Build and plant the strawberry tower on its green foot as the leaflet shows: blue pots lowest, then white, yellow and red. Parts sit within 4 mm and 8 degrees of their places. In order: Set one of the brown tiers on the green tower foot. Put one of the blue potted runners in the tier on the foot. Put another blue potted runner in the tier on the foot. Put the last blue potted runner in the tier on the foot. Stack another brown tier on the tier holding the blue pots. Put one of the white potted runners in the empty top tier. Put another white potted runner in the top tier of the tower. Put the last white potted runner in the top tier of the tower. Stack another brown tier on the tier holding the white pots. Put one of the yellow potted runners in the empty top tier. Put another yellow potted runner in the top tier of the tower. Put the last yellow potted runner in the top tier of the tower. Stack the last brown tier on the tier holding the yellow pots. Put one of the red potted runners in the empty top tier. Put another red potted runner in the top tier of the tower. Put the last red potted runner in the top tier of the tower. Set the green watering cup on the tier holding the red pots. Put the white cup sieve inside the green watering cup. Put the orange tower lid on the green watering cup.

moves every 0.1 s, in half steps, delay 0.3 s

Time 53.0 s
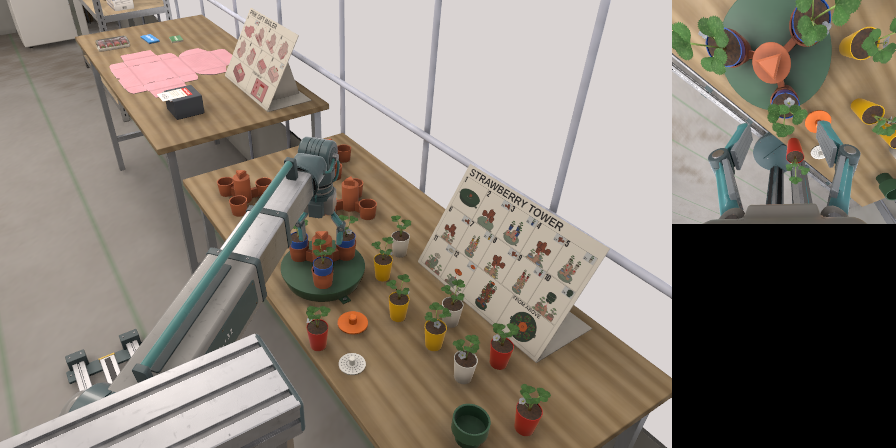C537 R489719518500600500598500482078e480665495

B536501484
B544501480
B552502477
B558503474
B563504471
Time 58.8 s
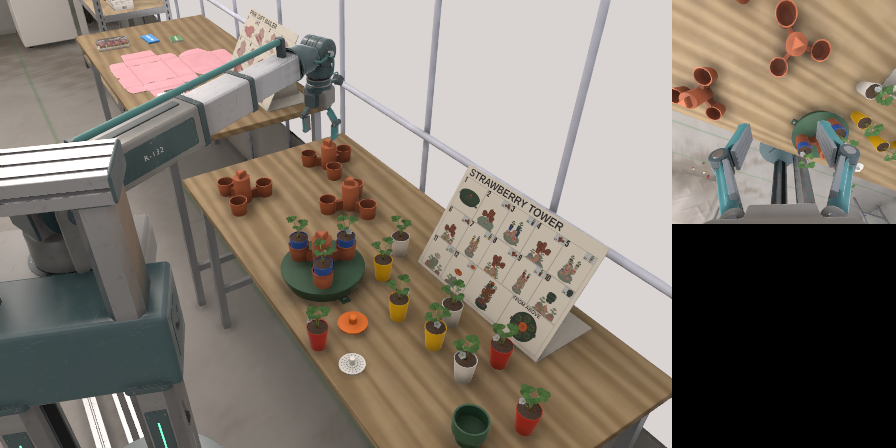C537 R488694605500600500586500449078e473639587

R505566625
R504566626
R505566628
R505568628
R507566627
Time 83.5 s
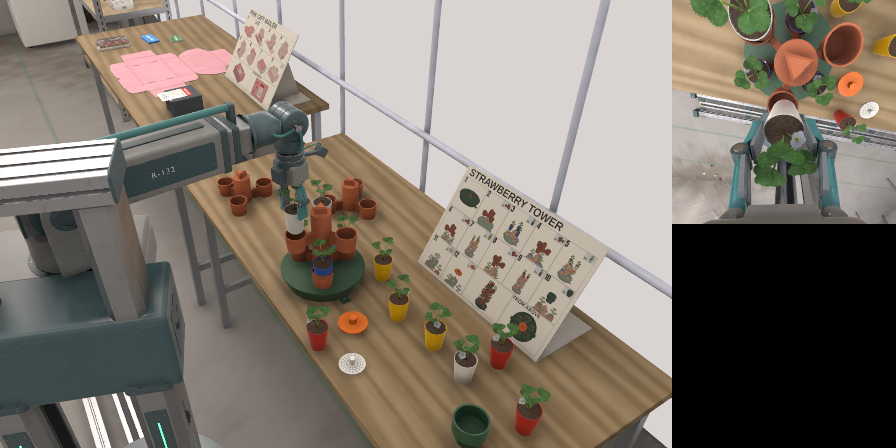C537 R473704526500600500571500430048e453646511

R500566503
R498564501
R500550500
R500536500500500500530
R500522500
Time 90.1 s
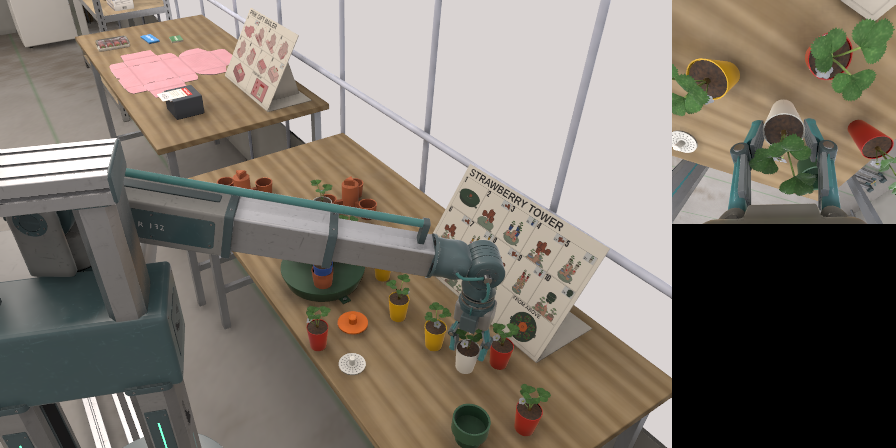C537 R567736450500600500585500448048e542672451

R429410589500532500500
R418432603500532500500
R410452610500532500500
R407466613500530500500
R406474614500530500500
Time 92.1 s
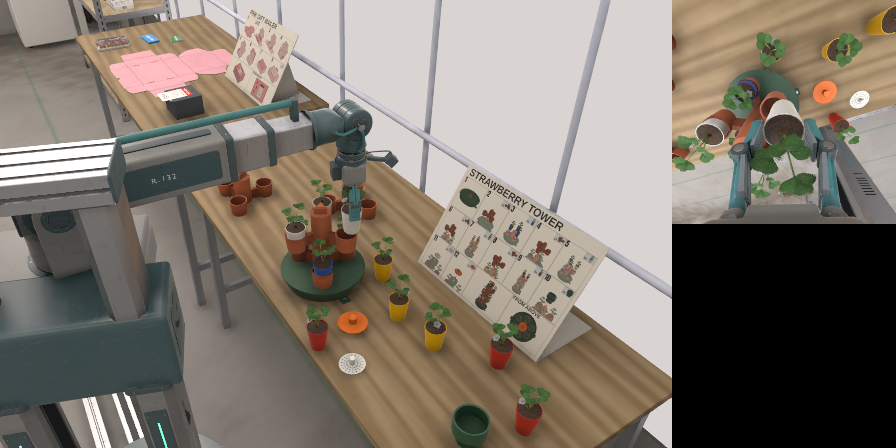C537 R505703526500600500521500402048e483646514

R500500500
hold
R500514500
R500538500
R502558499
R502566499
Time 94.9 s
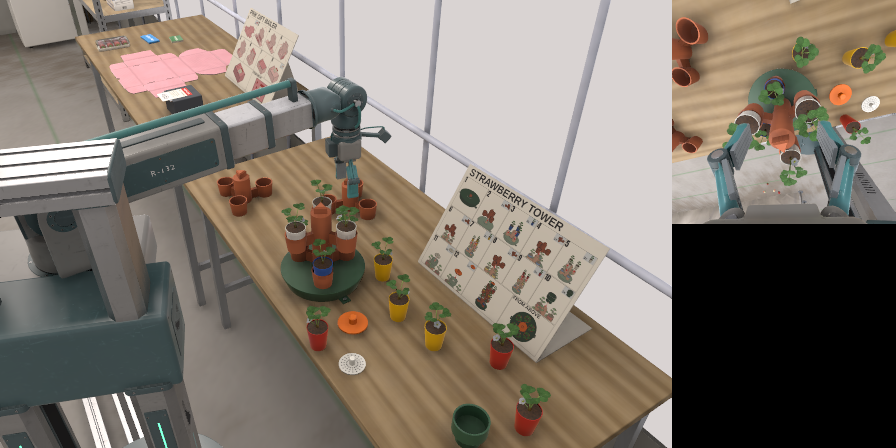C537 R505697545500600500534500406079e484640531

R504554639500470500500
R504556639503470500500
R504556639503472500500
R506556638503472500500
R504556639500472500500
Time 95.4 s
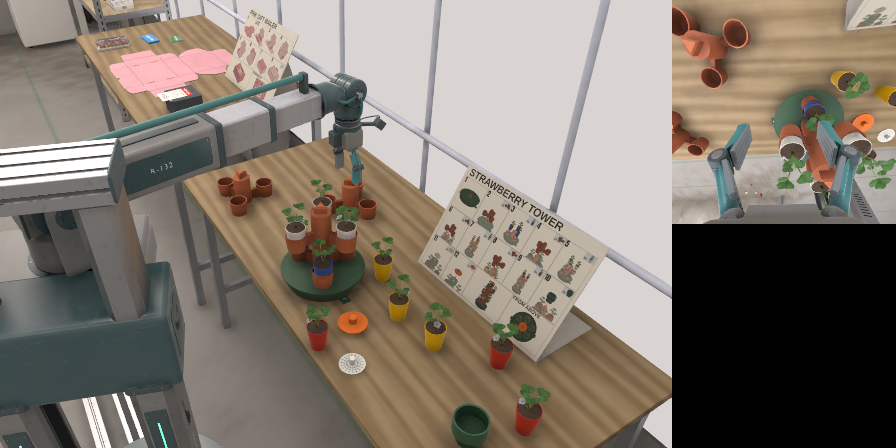C537 R506706573500600499552499415079e487649557

R506558638500472500500
R505562634500472500500
R504570626501472502500
R505574612501474502500
R503574585502480499500
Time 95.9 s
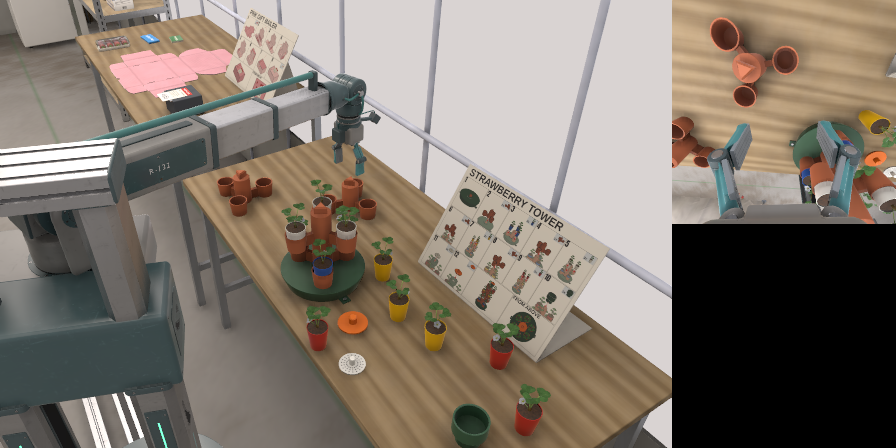C537 R507718600500600499568500426079e490659582

R503568556502486499500
R501546528
R499526511
hold
hold
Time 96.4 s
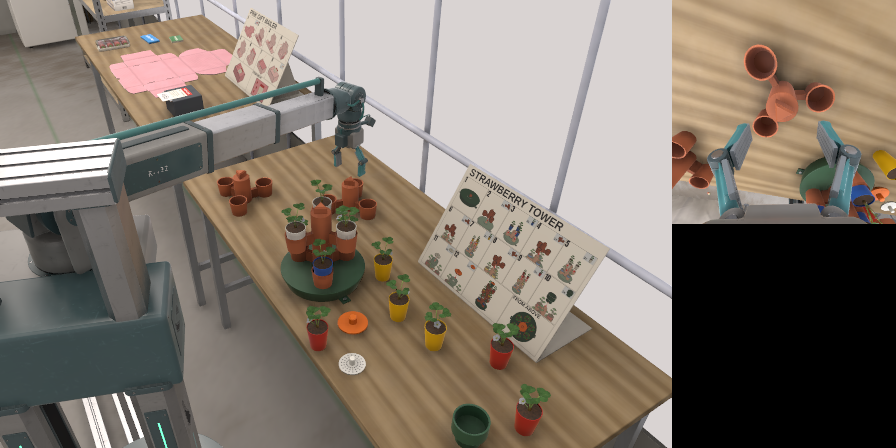C537 R507732617500600500577500436079e492671598

hold
hold
R503522500
R506544500
R506568500
R503578500
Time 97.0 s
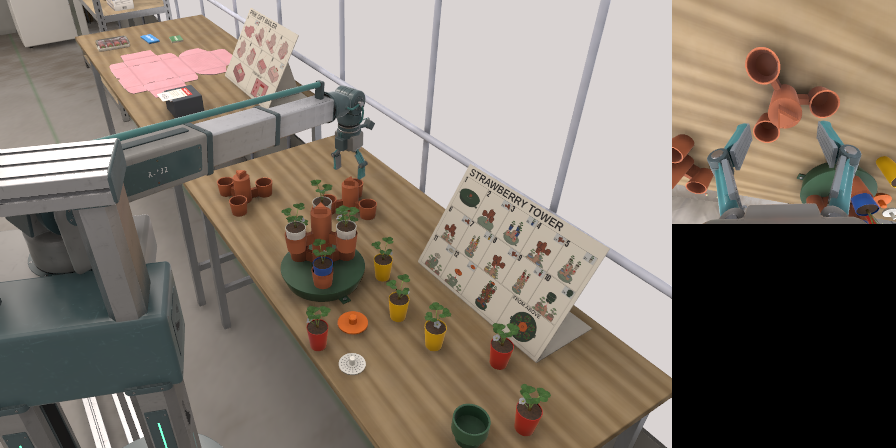C537 R507733617500600500577500436079e492672598

R500570500
R500558500500500500465
R500538500
R500524500
hold
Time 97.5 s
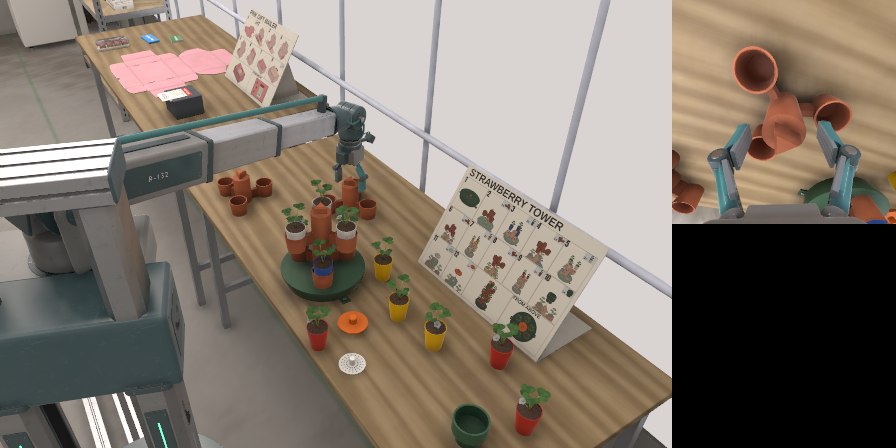C537 R508747617500600500577500436079e492684598

hold
hold
hold
hold
R500478500500502500490
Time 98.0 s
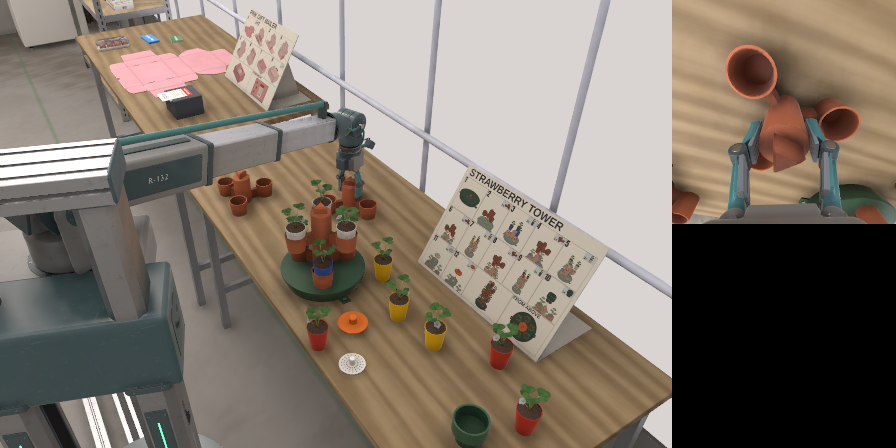C537 R508749617500600500577500436051e492687598

R500450500500506500500
R500412500500512500500
R500382500500518500500
R502364499500522500500
R500356494500524500500
R500354482500526500500
R500358466500526500500
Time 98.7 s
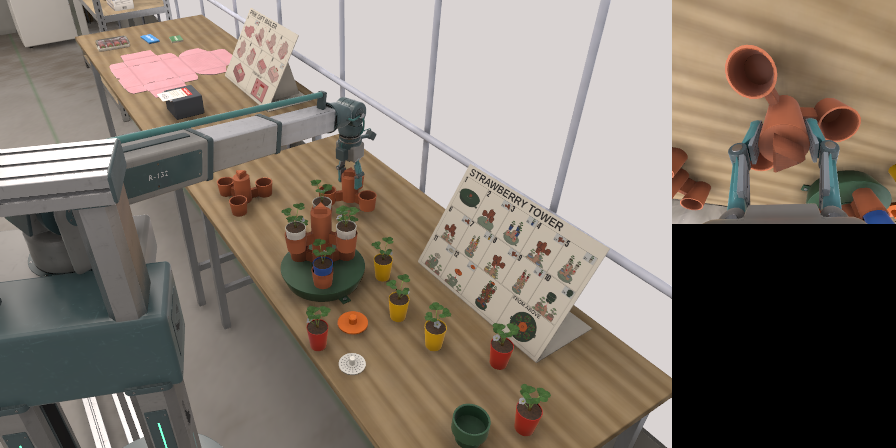C537 R508736617500600500573500431051e492672598

R500368442500526500500
R500382418500524500500
R499400395500524500500
R498416379500526500500
R495428369498526501500
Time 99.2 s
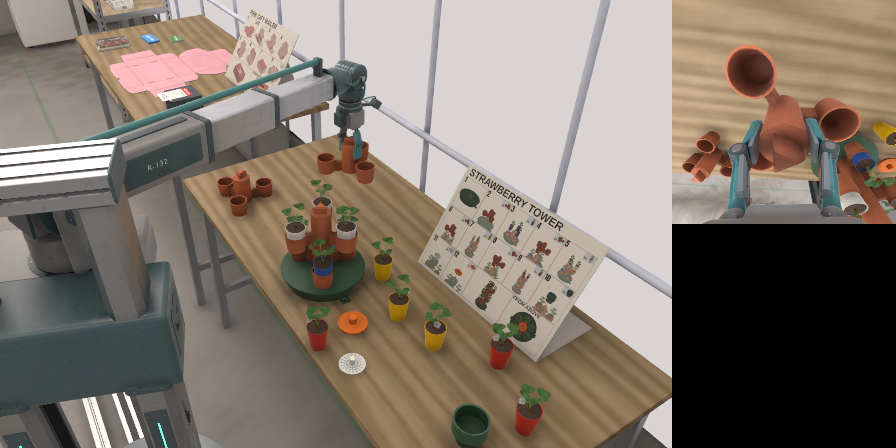C537 R508708611500600500560500420051e492648590

R492436366498526501500
R485440364498526501500
R478442365500526500500
R470442367500526500500
R462442368500524500500
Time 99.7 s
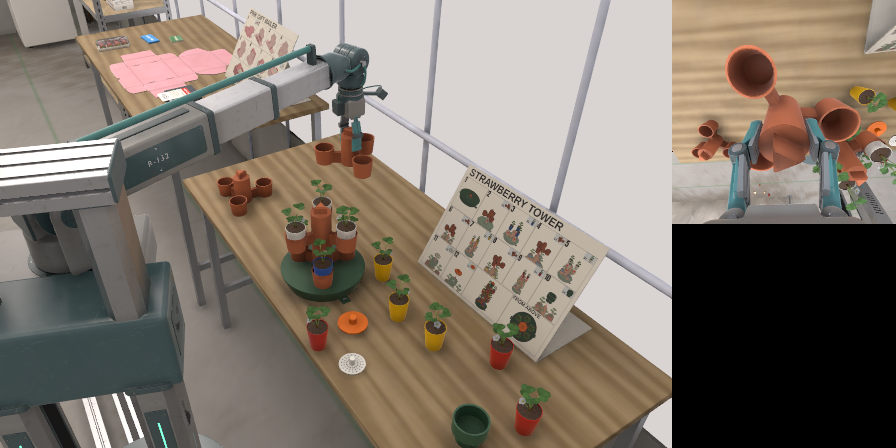C537 R507692587500600500545500411051e490636567

R454442371500524500500
R447444372499524498500
R439454372497526500500
R438474374498526501500
R444514390498526501500
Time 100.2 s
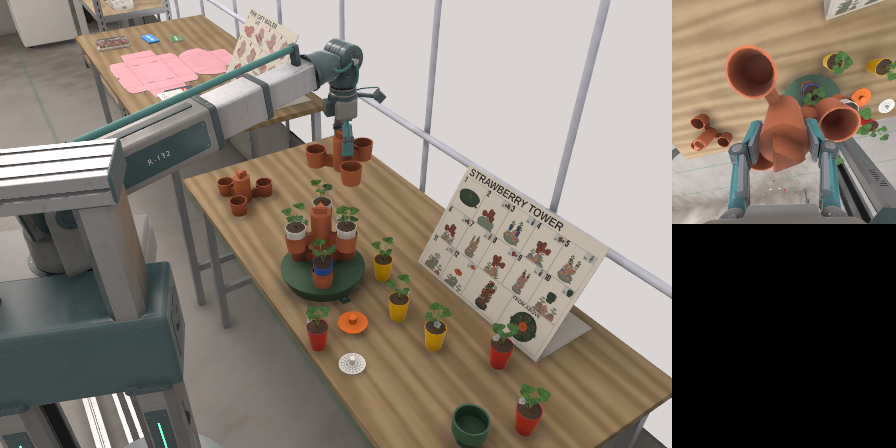C537 R501681561500600501529501404051e481626542

R455552409500524500500
R470572441500518500500
R484572469500512500500
R492550488
hold
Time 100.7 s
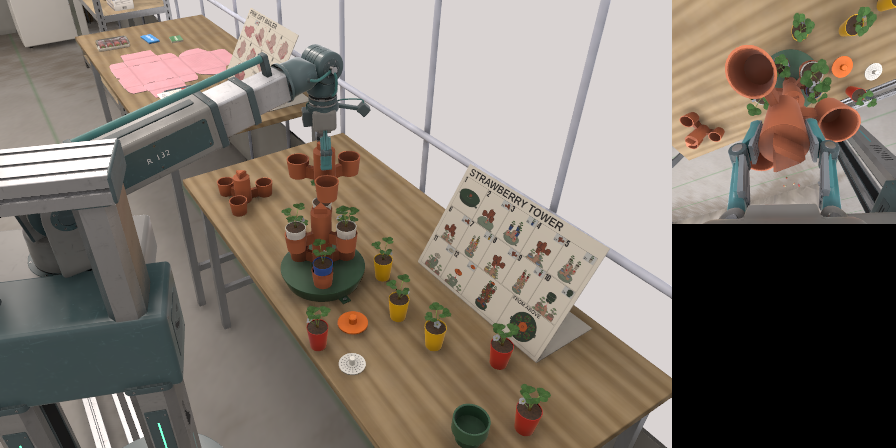C537 R490681539500600500512500401051e470629523

hold
hold
hold
R500500500
R500504500
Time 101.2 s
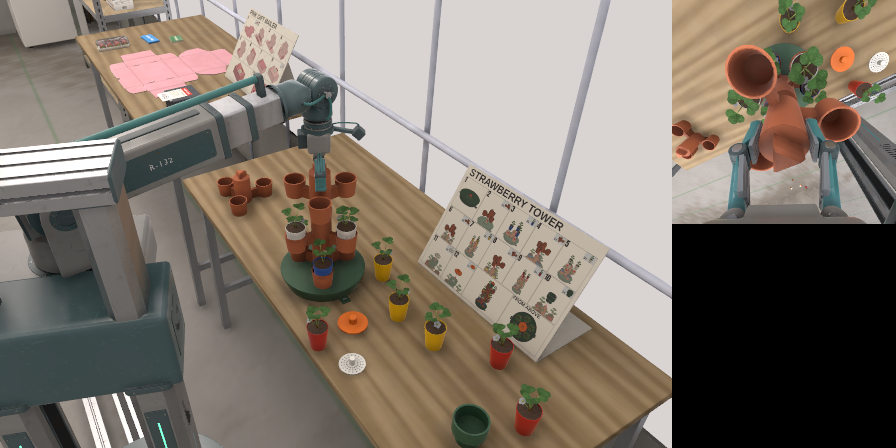C537 R489689536500600500508500400051e468634521

R500508500
R500512500
R498514501
R498514501
R500514500
R500512500
R500512500
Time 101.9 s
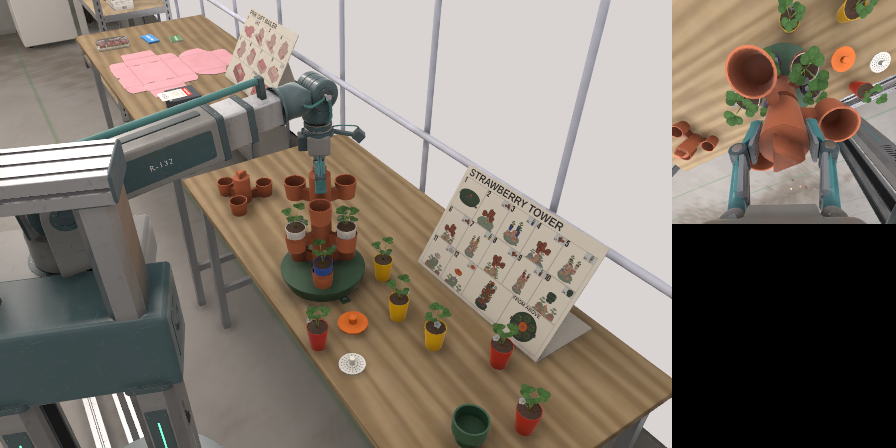C537 R489691536500600500508500400051e468636521

R500512500
R500514500
R500514500
R500512500
R500512500
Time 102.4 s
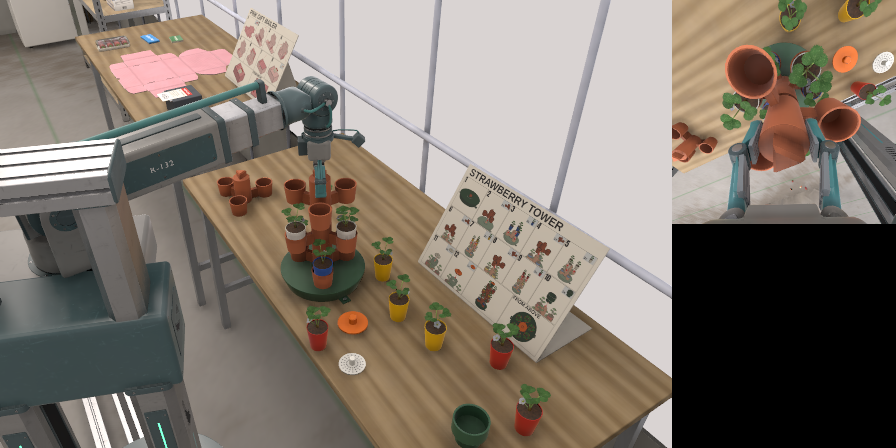C537 R489694536500600500508500400051e468639521

R500510500
hold
hold
hold
R500502500500500500527
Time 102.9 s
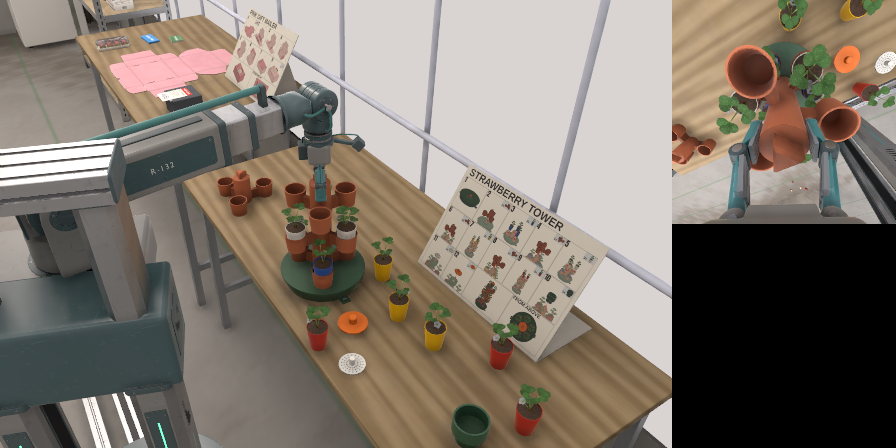C537 R489697536500600500508500400051e468641521

hold
hold
hold
hold
hold
R500482500
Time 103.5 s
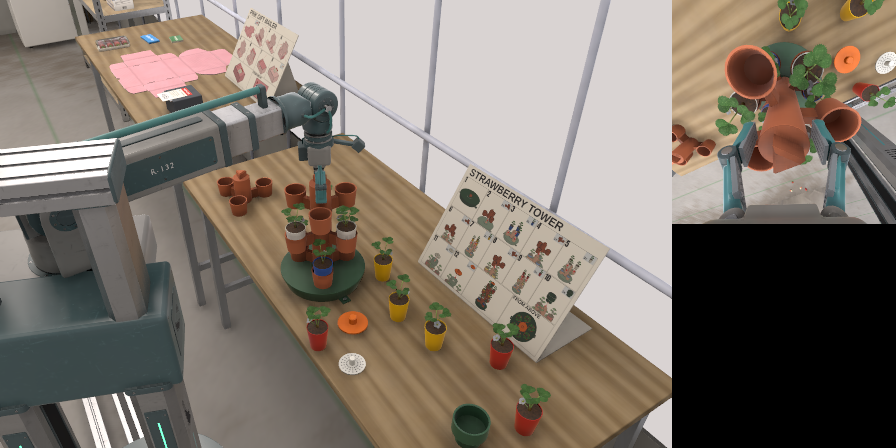C537 R489697536500600500508500400078e468641521

R500448500
R512426505500494500500
R536428514500486500500
R568458526500474500500
R594496535498466501500
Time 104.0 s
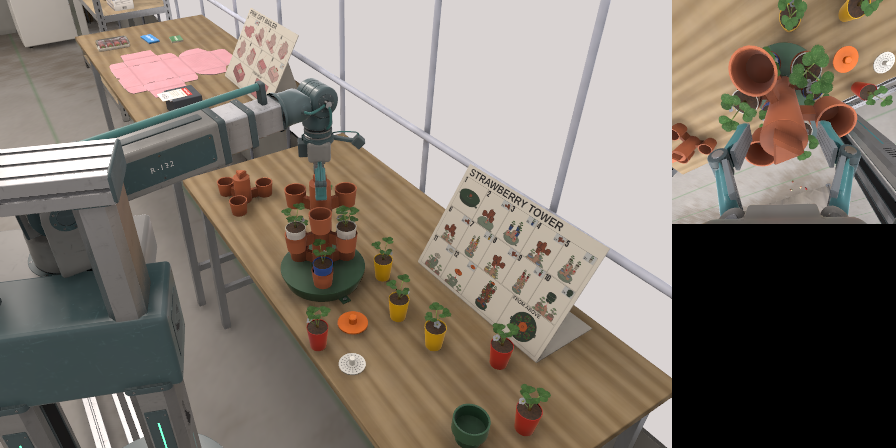C537 R489691536500600500508500400078e469636521

R611528533500460500500
R622546524500458500500
R624554506500456500500
R623554486500454500500
R614562470499454498500
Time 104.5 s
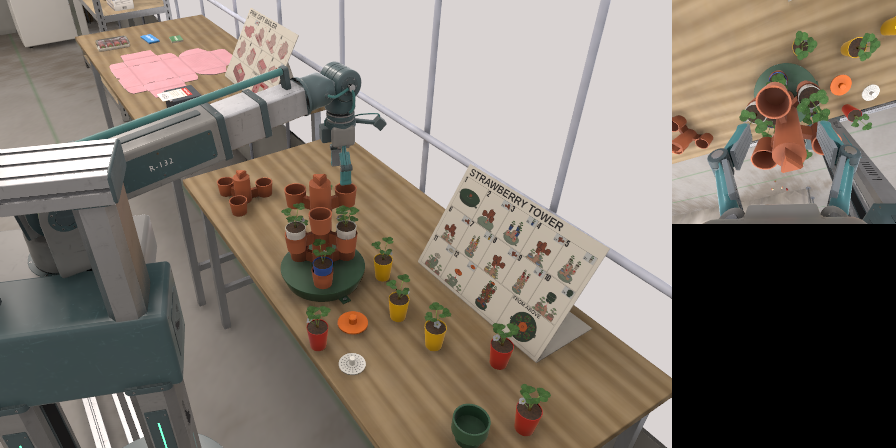C537 R506690542500600500530500405078e485634528

R599576462499454498500
R575596461500456497500
R546614471502456499500
R517622480500456500500
R496624490500458500500
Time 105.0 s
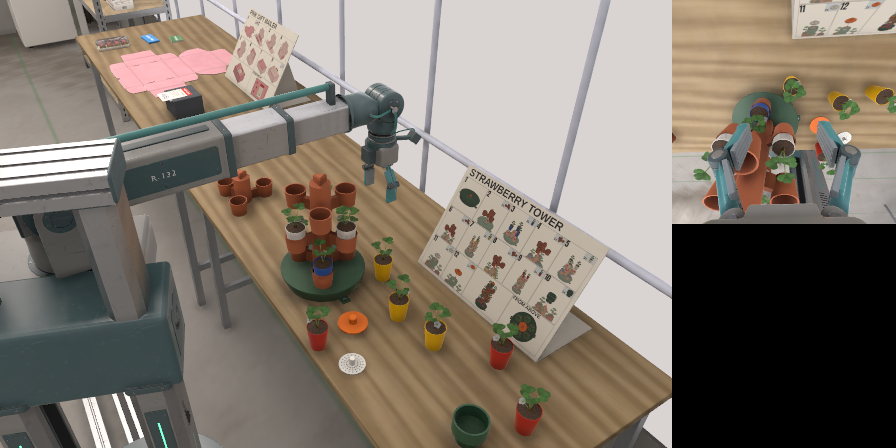C537 R528703537500600500558500419078e506646525

R488612495500464500500
R483592499500474500500
R486564499
R490536501
hold
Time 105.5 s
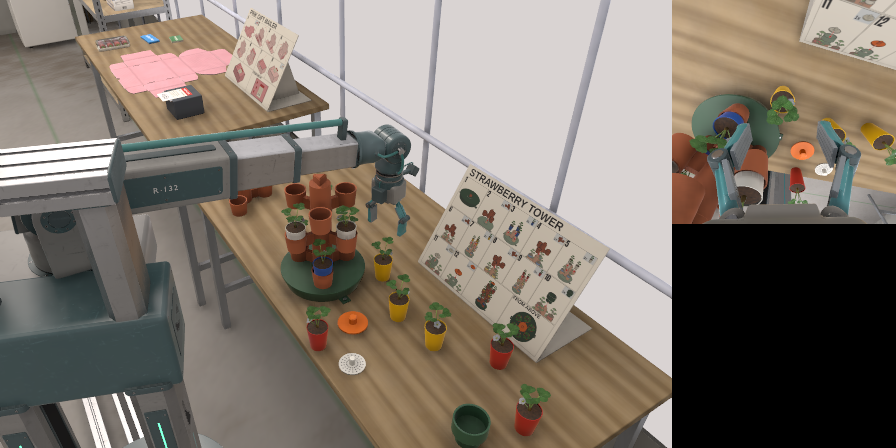C537 R529726535500600500578500437078e507666523

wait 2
R500500500
R502502499
R503512497
R505522496
R505538496
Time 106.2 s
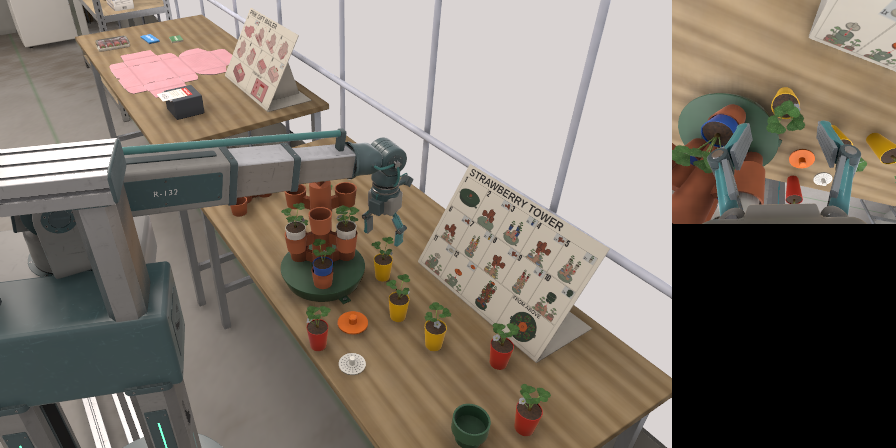C537 R528731535500600500579500439078e506670523

R503550497
R502566499
R500576500
R500570500
R500558500502500499467
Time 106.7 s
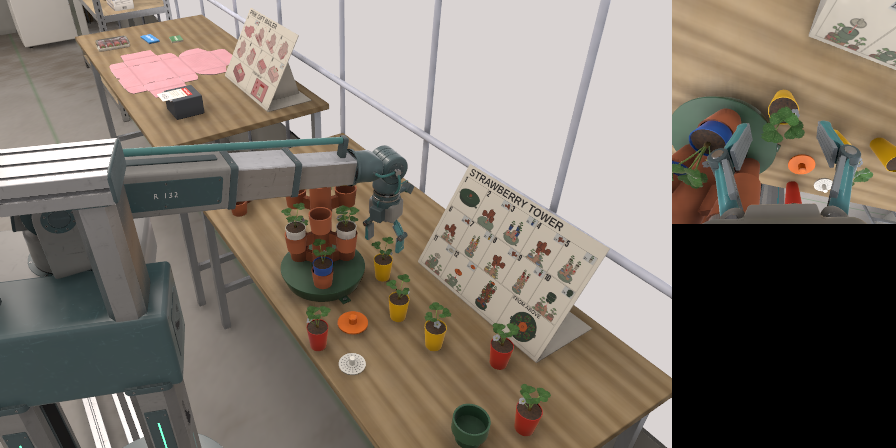C537 R528738534499600500579500439078e507676523

R500538500
R499524498
hold
R500504500
hold
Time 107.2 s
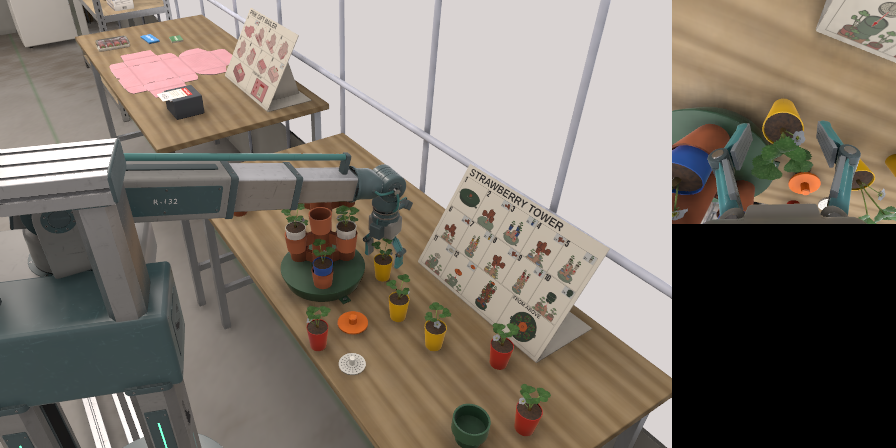C537 R528749534500600500579500439071e507685523

hold
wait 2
R506478500500502500500
R511454501500504500500
R520418499500510500500
R526394499500516500500
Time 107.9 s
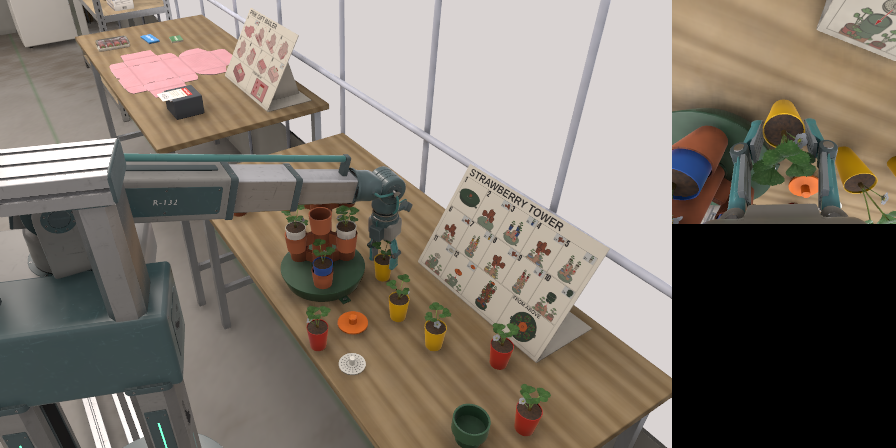C537 R528750534500600500579500439049e507686523

R530376498500520500500
R533368498500522500500
R533362498498522501500
R533360501498522501500
R525360507500522500500
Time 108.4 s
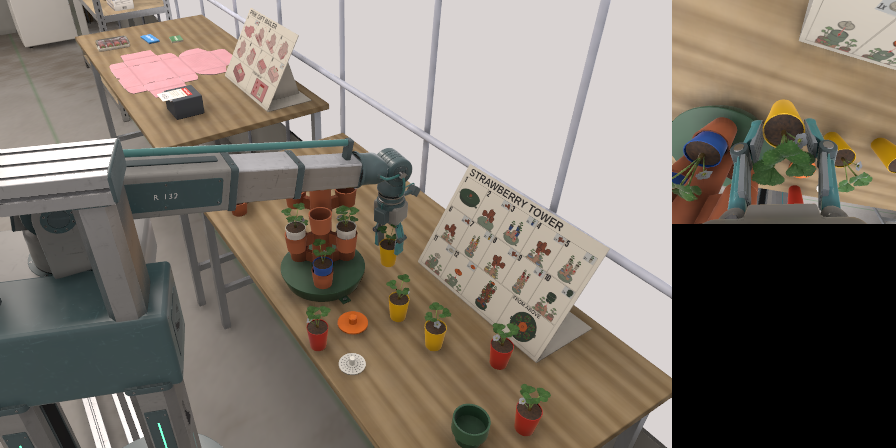C537 R533732534500600500573500432049e511668522

R512362516500522500500
R488370535500522500500
R462380551500522500500
R440398568500522500500
R421414577500522500500
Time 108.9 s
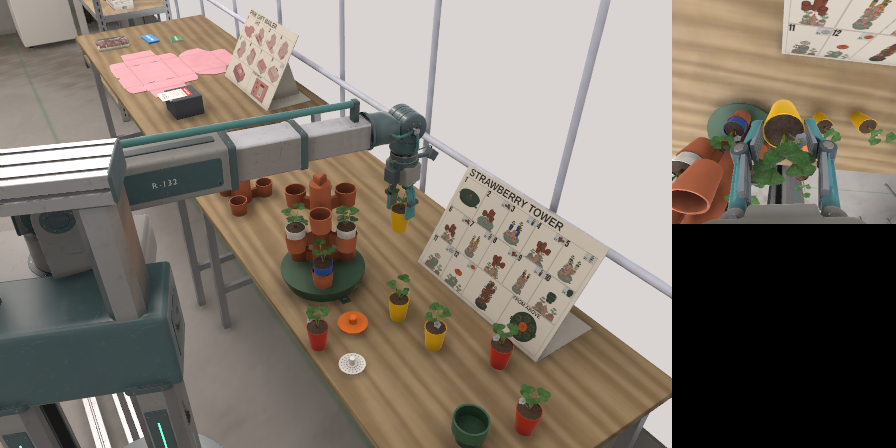C537 R538704535500600500562500422049e515645525

R407428579500522500500
R397436574500522500500
R388438560500522500500
R381440543501524502500
R375438521501524502500
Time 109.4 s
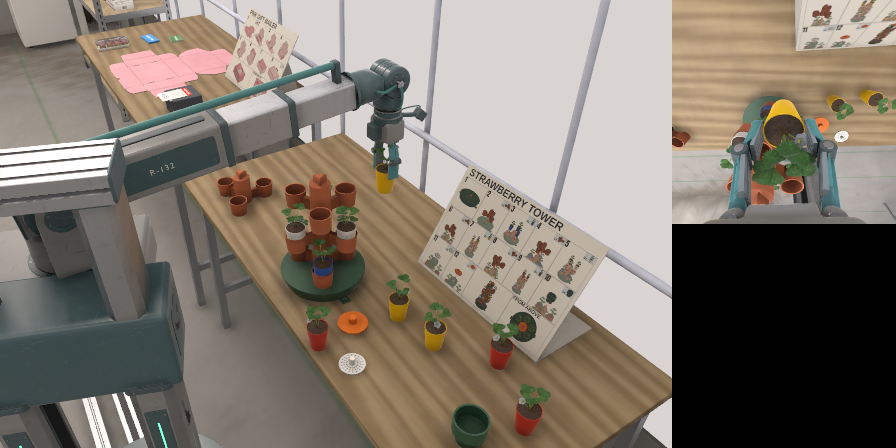C537 R524685549500600500550500413049e501629537

R372440502501522502500
R372442481500522500500
R372450466500522500500
R373468454500522500500
R377492450501522502500
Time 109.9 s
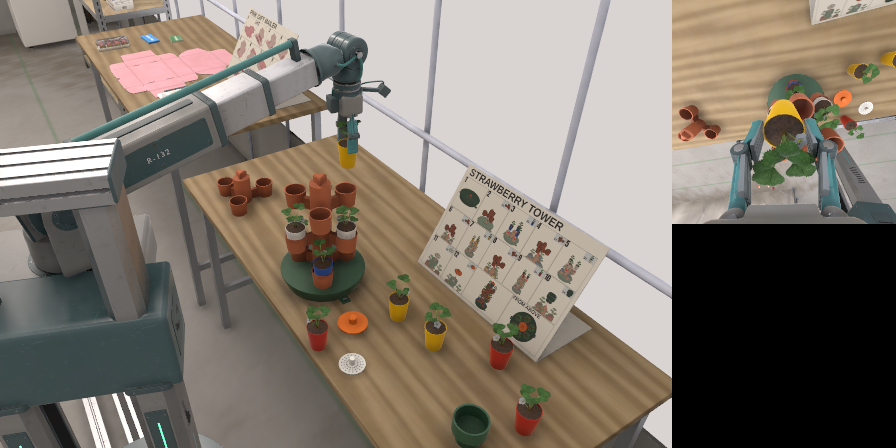C537 R500673555500600500536500407049e478620539

R397534457500522503500
R423568469500520503500
R455582481498516501500
R478576490500510500500
R492552497
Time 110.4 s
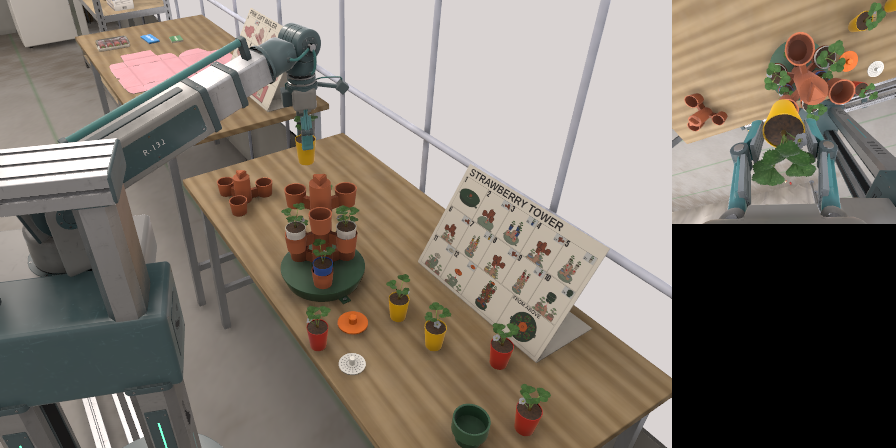C537 R477671546500600500521500402049e457621529

hold
hold
hold
hold
R502524499
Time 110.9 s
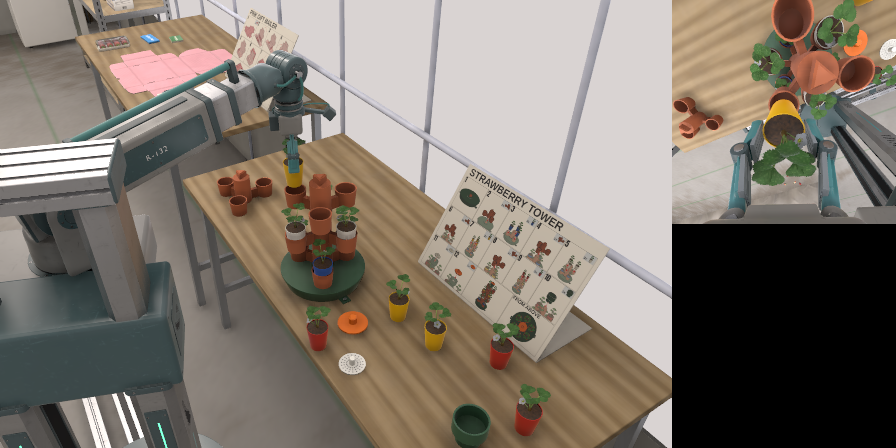C537 R472682545500600500515500401049e454629528

R500548497
R500564497
R499564498
R500550500
R500536500500500500529
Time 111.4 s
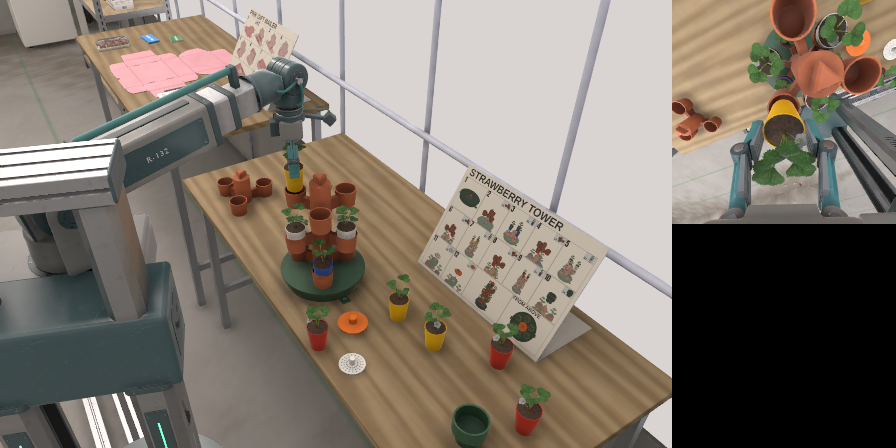C537 R473688544500600500515500401049e454634528

R500522500
R500512500
hold
hold
hold
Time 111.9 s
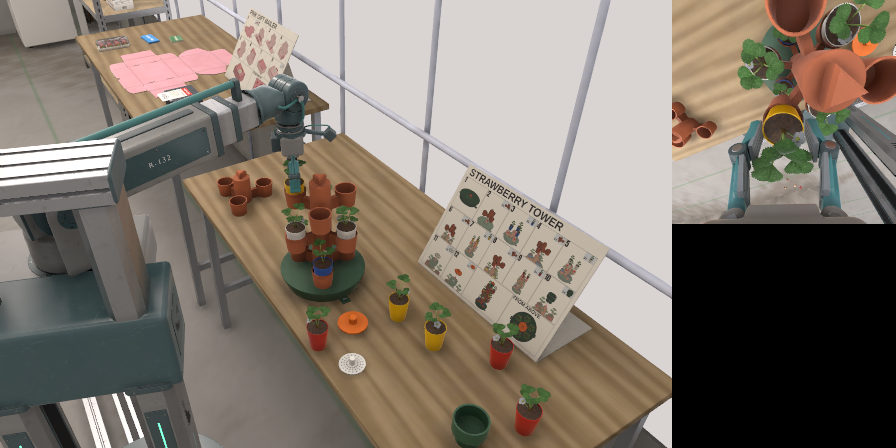C537 R472696544500600500515500401061e454640527

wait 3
R500462500
R502424499
R509390492
R522384483500498500500
R551412461500494500500
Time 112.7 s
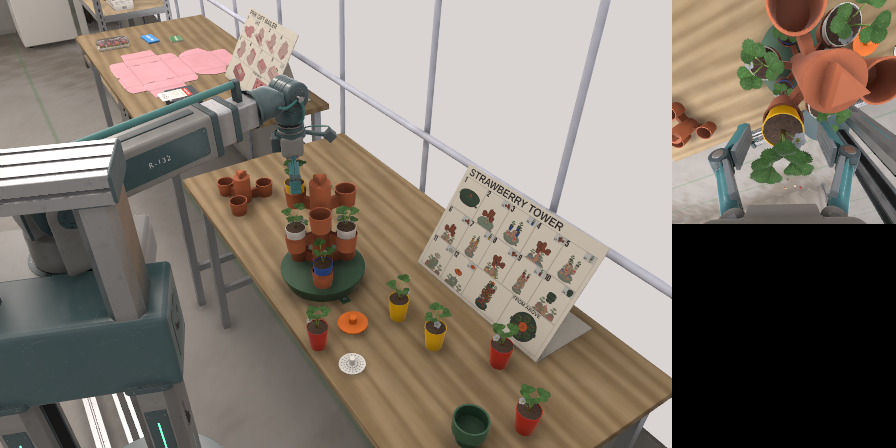C537 R473693545500600500515500401078e454636527

R579452439500490500500
R602492422498488501500
R612516413498488501500
R615528413500488500500
R615534413499488498500
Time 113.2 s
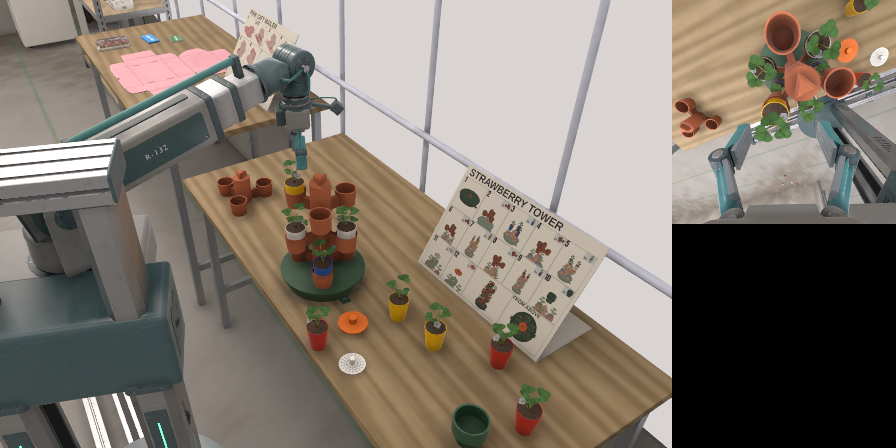C537 R481676538500600501518500402078e463624521

R612536413499488498500
R612538413499488498500
R611542414499488498500
R612546416499488498500
R608556417499490498500
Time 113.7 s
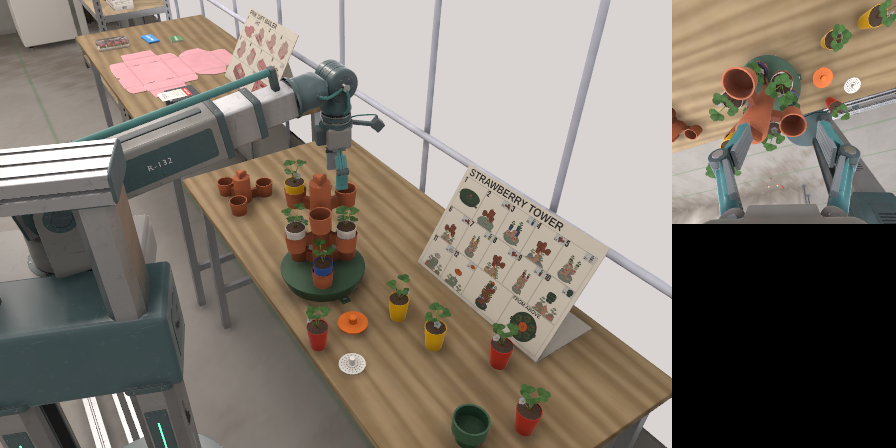C537 R503682521500600500527500404078e484629508

R603566421500490500500
R593582427500488500500
R581598438500488500500
R560616456499488498500
R539628472499488498500
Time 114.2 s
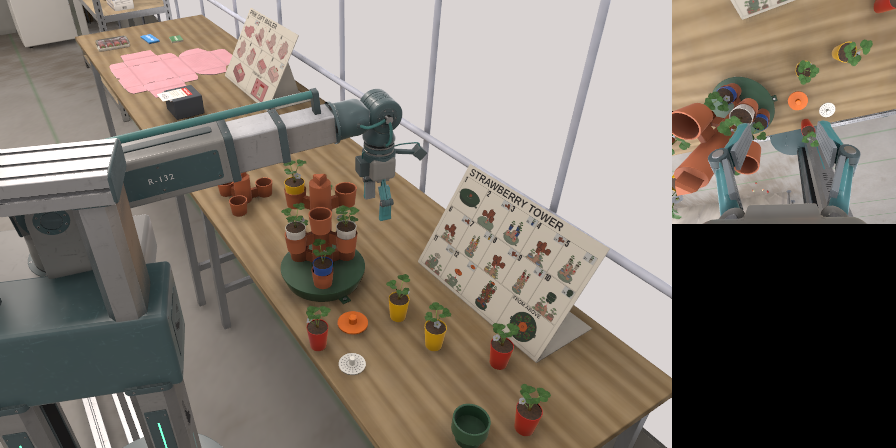C537 R525692505500600500534500406078e503638496

R519634486499488498500
R508630493499490498500
R502612496500492500500
R500590500
R500556500
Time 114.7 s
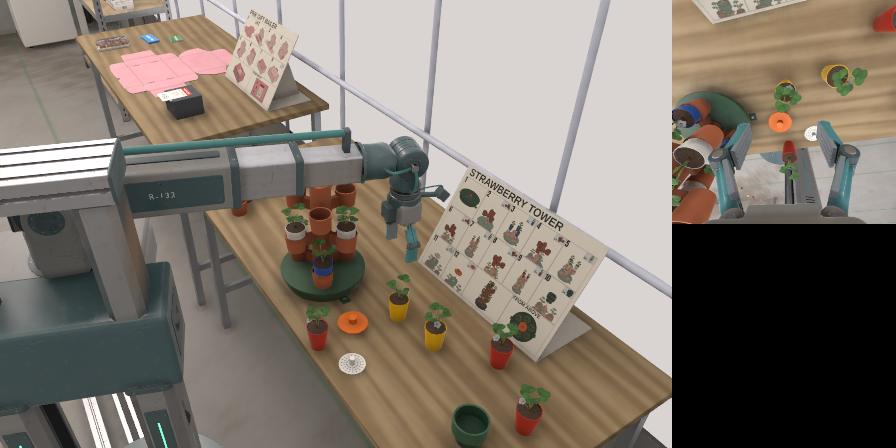C537 R535716498500600500542500409078e511659491

hold
R500510500
hold
hold
hold
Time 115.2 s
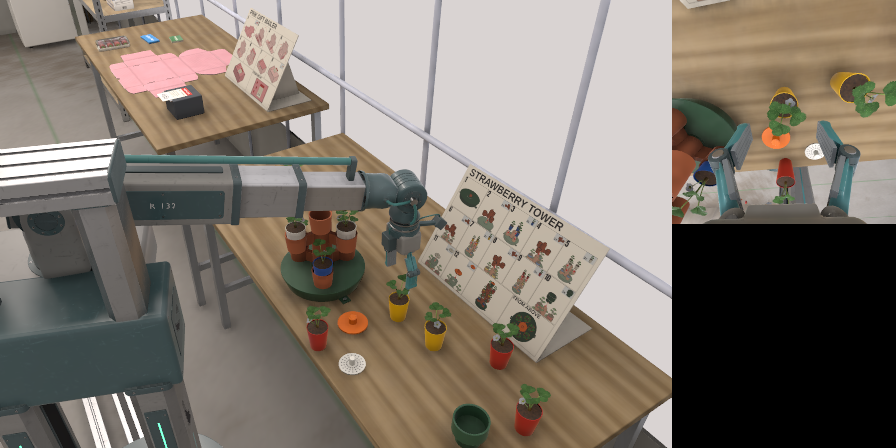C537 R535731497500600500544500410078e511669491

R500530500
R499558498
R500584500
R502588499
R500576500
R500558500499500498468
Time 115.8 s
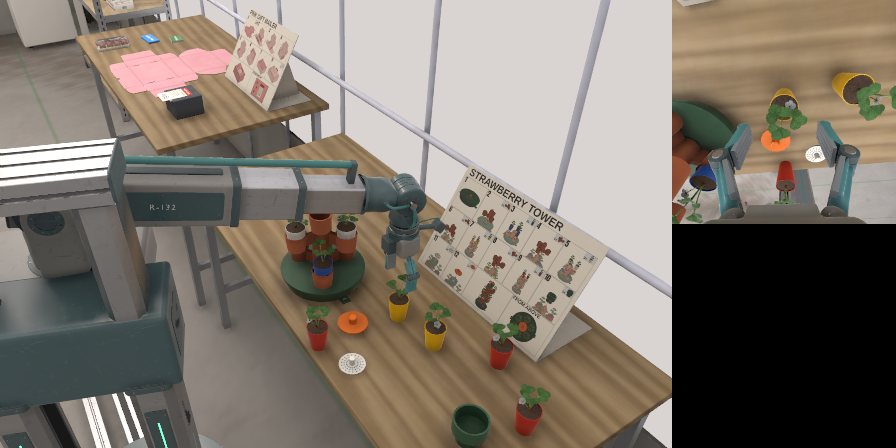C537 R535736497500600500544500410078e512675491

R500538500
R500522500
hold
hold
hold
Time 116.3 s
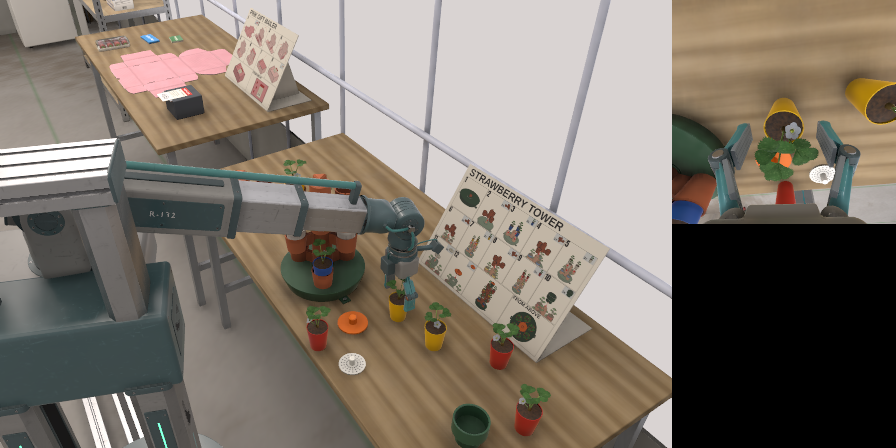C537 R535749497500600500544500410073e512685491

hold
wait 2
R499478498
R499452498
R500414500
R500388500
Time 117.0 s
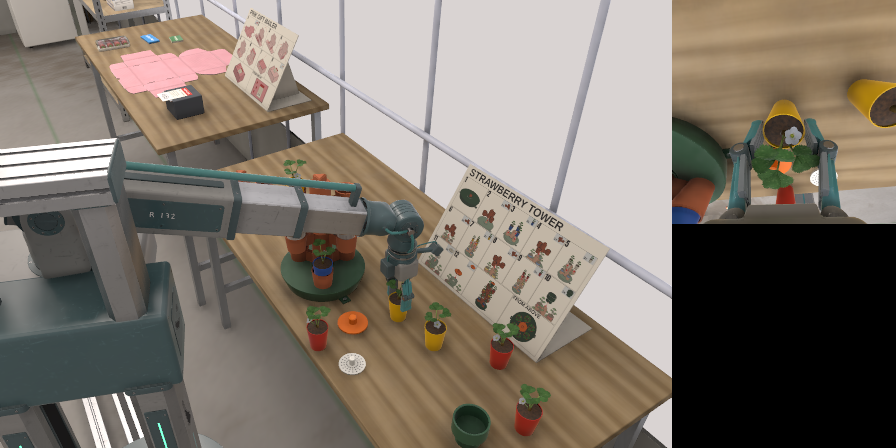C537 R535749497500600500544500410049e512685491

R500368500
R500358500
R500354500
R498352501
R497354503
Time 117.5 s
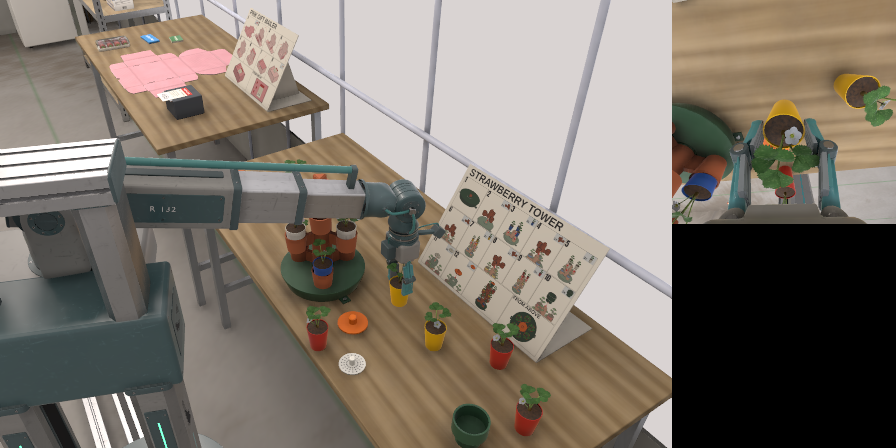C537 R535731497500600500544499410049e511667491

R492356509
R481364530
R467376553
R449398579
R436422598
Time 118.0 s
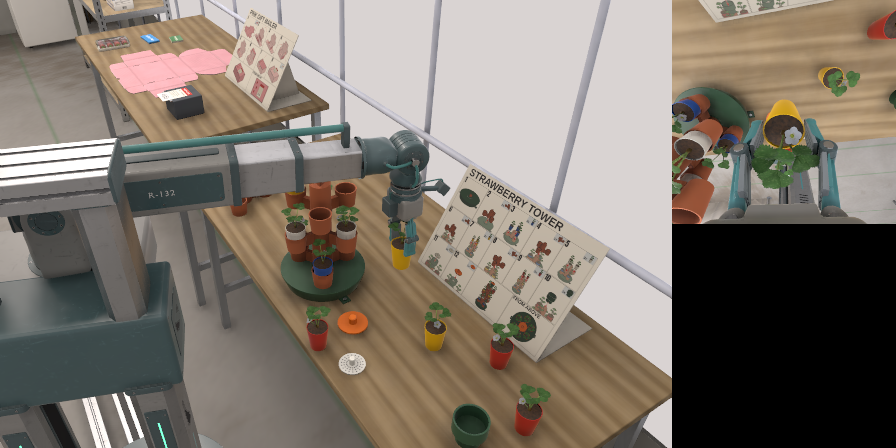C537 R535702498500600500544499410049e510642492

R429446610
R424462617
R422474621
R421482622
R422488621
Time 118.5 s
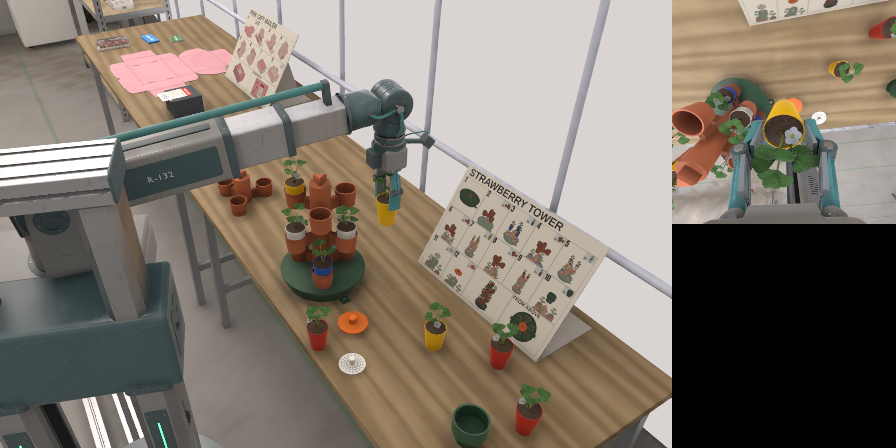C537 R524684514500600499544499410049e499629508

R427492614
R439502595
R454510572
R471512543
hold
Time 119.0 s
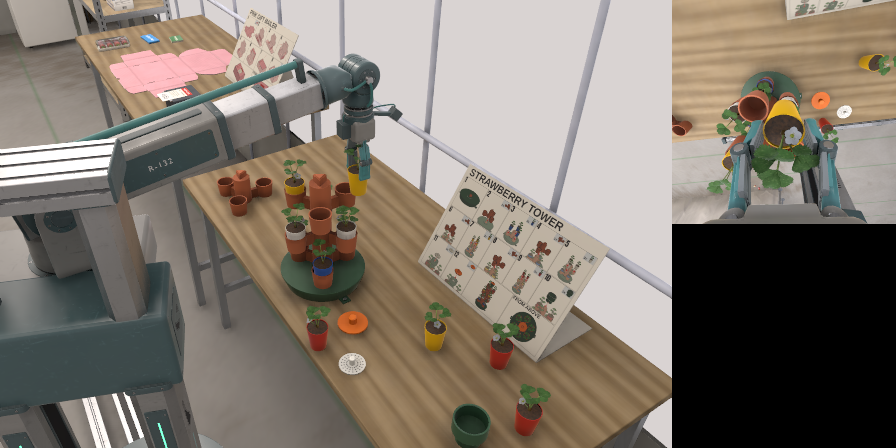C537 R509681538500600499544499410049e486627527

hold
R498502501
hold
hold
R500524500
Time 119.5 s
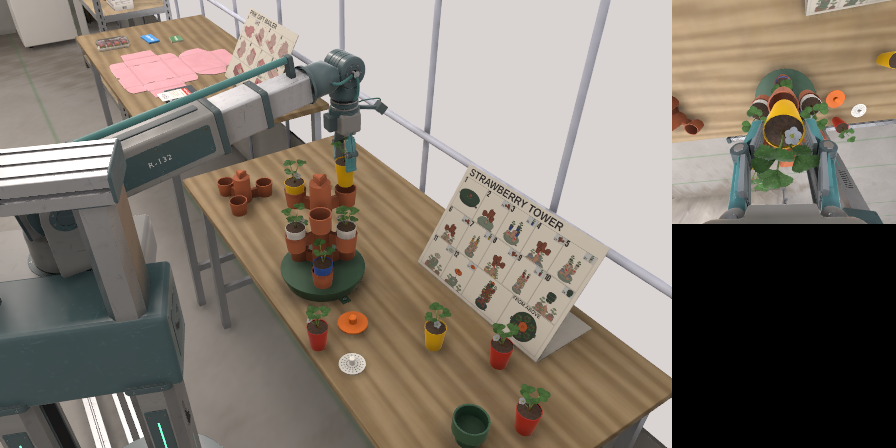C537 R504682545500600499544499410049e483628531

R500548503
R500564503501498502500
R500564503
R500552500
R500538500502500499529
